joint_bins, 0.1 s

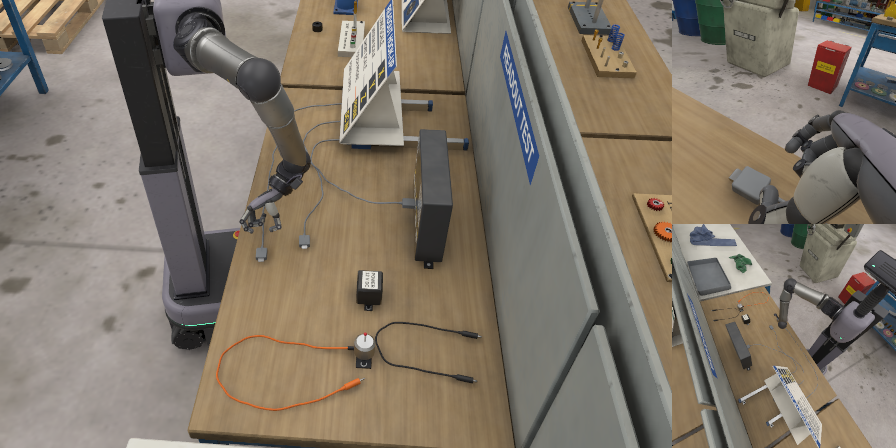R joints 120 61 -7 114 83 72 62, 168 -458 55, -5 -64 -77, -100 8 0, 23, tips 13 15 90, 14 65 91, 5 36 62, -8 34 56. Torso joints 845. Base. Camera 189 -1521 1135, 11 70 -71, 99 -15 0

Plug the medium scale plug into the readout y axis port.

128 129 128 128 128 128 127 74 128 128 128 128 128 128 128 128 128 128 128 128 128 128 128 128
